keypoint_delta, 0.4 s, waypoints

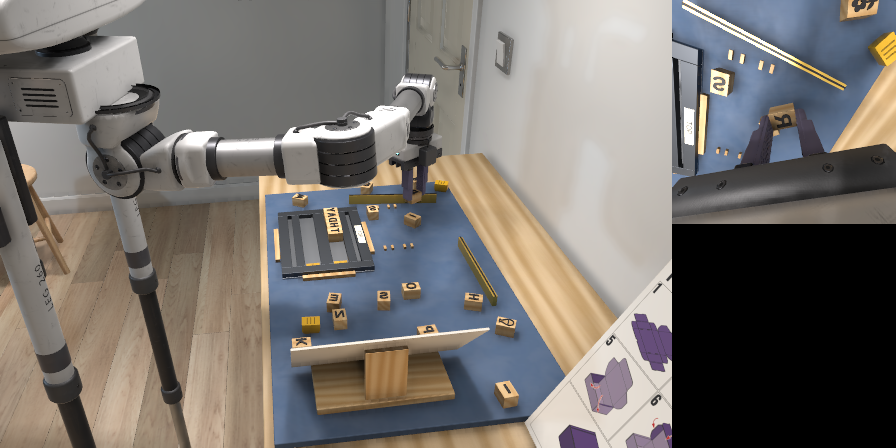R 154 604 1172, 1 100 0, 79 0 62, 29. Base. Camera 677, -1 50 86, 100 3 0

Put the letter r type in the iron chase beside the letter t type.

R411490429495500516501500488 B500500500
